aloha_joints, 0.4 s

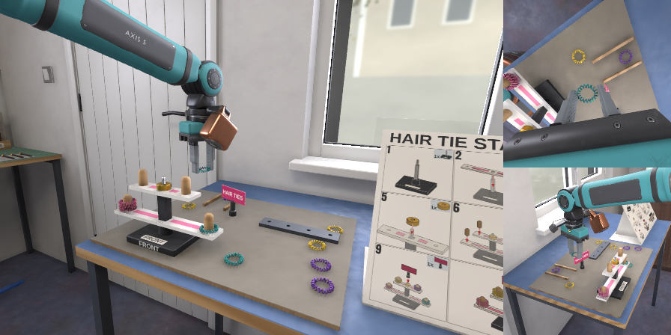R joints 15 8 97 0 74 96, 709 -170 897, 1 0 -100, 93 -36 1, 37. Camera 124 -531 1059, 91 35 -23, 36 -93 3
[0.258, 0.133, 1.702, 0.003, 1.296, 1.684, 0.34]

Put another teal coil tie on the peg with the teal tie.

[0.400, 0.011, 1.760, -0.003, 1.367, 1.567, 0.30]
